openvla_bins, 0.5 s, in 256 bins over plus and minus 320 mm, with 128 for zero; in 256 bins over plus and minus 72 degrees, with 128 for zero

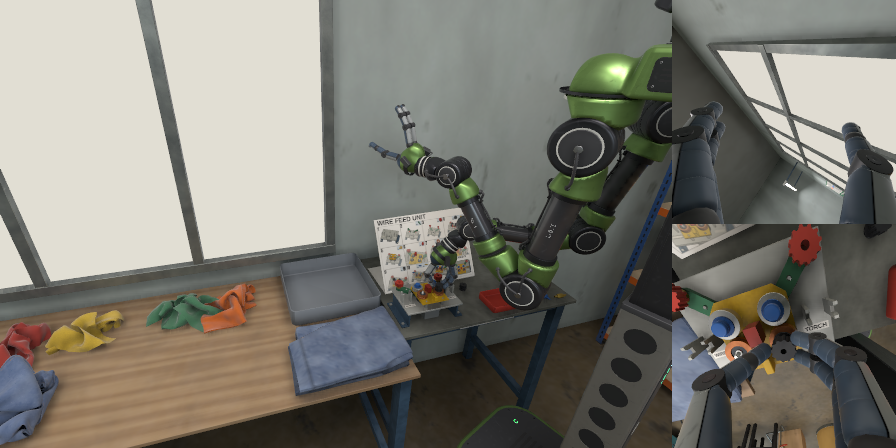R 373 213 1307, 1 89 45, 100 -3 5, 22, tips 0 -23 144, 12 16 146, -12 17 147. L 148 -276 1056, -59 -79 19, -45 52 73, 126, tips 0 75 145, 12 -74 147, -12 -74 147. Base. Camera 924, -1 -89 -45

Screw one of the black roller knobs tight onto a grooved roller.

128 128 128 127 38 83 53 128 128 128 128 129 128 128 129 128 128 128 128 128 128 128 255 128 128 128 128 128 128 128 128 128 128 128 128
